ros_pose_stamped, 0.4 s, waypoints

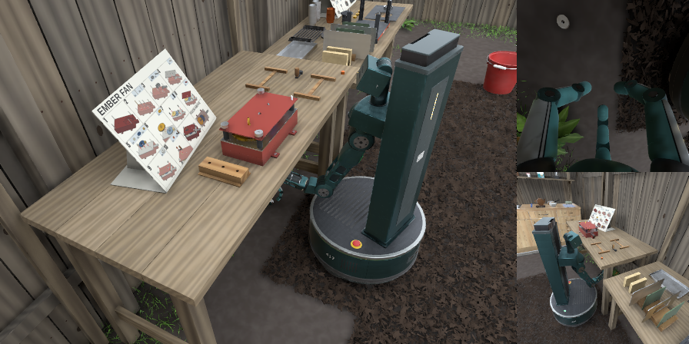R 456 181 159, -13 -5 -99, -97 20 12, 41, tips 0 -29 152, 25 14 152, -25 14 152. Base. Camera -592 1151 1543, 59 -50 -64, -68 -73 -6
pose: {position: {x: 0.4557, y: 0.1808, z: 0.1592}, orientation: {x: 0.631, y: -0.772, z: -0.021, w: 0.067}}
gripper: {position: 0.0411}
thumb: {thumb_x: 0.0000, thumb_y: -0.0294, thumb_z: 0.1524}
index: {index_x: 0.0246, index_y: 0.0142, index_z: 0.1521}
middle: {middle_x: -0.0248, middle_y: 0.0143, middle_z: 0.1522}
base: {forward: 0.0000, left: 0.0000, turn_left: 0.000}

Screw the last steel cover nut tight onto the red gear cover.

pose: {position: {x: 0.5583, y: 0.0941, z: 0.0650}, orientation: {x: 0.543, y: -0.839, z: 0.000, w: 0.001}}
index: {index_x: 0.0247, index_y: 0.0144, index_z: 0.1520}
middle: {middle_x: -0.0247, middle_y: 0.0147, middle_z: 0.1522}
base: {forward: 0.0001, left: 0.0000, turn_left: 0.000}
